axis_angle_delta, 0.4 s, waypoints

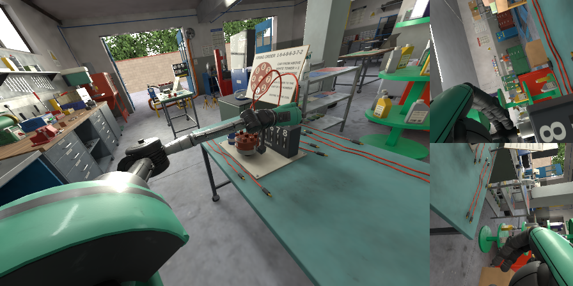R 445 -383 1138, 55 -30 -78, 56 82 8, 24, tips 15 27 124, 24 66 126, 6 66 126, -10 41 65, -22 39 59. L 713 325 990, 89 33 -32, -39 90 -16, 6, tips 9 -36 123, 25 -54 124, 9 -60 126, -10 -43 55, -22 -42 51. Base. Head 51 22. Camera 154 70 1241, 49 72 -49, 76 -63 -17

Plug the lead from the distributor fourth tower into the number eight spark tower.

right position: 0.2 0.2 0.0; rotation: 0.02 -0.71 0.70 0.4; gripper: 2.3; thumb: 0.0 0.1 0.0; index: 0.0 -0.1 0.0; middle: 0.0 0.0 -0.1; ring: 0.0 0.0 0.0; little: 0.0 0.0 -0.1
left position: 0.1 0.4 -1.4; rotation: 0.15 0.95 0.27 1.3; gripper: 0.0; thumb: 1.0 -3.1 -1.4; index: -0.4 1.3 -0.5; middle: -0.4 1.9 -1.0; ring: 0.0 0.1 0.0; little: 0.1 0.1 0.2
base: 0.0 0.0 0.0
